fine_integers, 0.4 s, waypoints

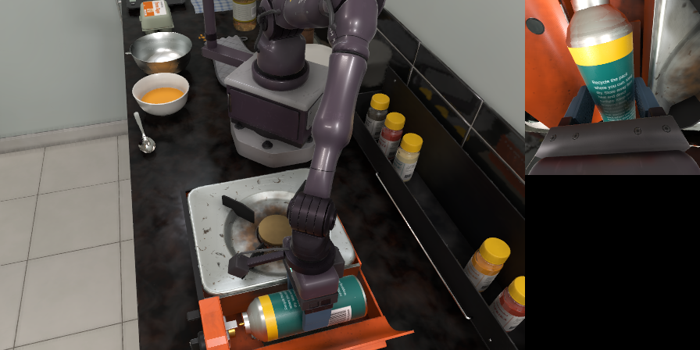R 427 285 1009, 10 10 -99, -70 -70 -15, 63. Camera 730 381 1603, -60 -35 -71, -51 86 0
42706,28488,100922,-27753,11502,-843,6327

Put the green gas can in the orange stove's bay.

42729,28614,98611,-27746,11490,-852,5335
